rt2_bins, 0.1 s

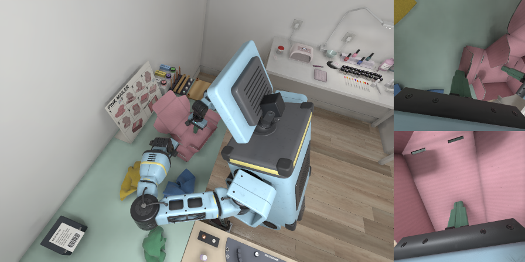R 453 -101 15, 0 10 -100, 100 -5 0, 0. L 458 127 65, -3 -35 -94, -4 -93 35, 0. Base. Camera 144 529 1037, 24 -51 -82, -85 -52 8

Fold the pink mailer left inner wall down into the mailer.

0 128 128 128 128 128 128 255 130 140 126 128 128 128 254 128 128 128
